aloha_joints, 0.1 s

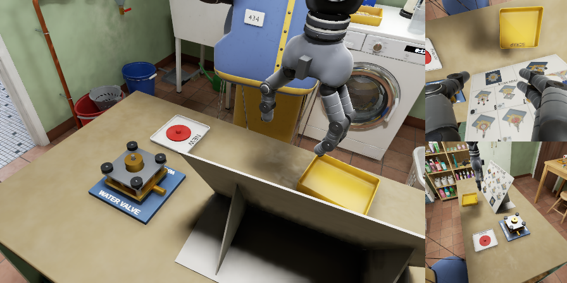R joints 128 6 -106 103 -69 34 121, 634 165 218, 0 0 -100, 37 93 1, 102, tips 0 -67 177, 15 57 178, -15 57 178. Torso joints 581. Camera 1090 160 552, -71 -25 -66, -36 93 3
[2.239, 0.098, -1.852, 1.803, -1.201, 0.589, 2.108, 0.67, 0.000, -0.067, 0.177, 0.015, 0.057, 0.178, -0.015, 0.057, 0.178, 0.581]

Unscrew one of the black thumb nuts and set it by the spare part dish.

[2.232, 0.181, -1.871, 1.859, -1.220, 0.569, 2.178, 0.55, 0.000, -0.058, 0.177, 0.015, 0.045, 0.178, -0.015, 0.045, 0.178, 0.581]
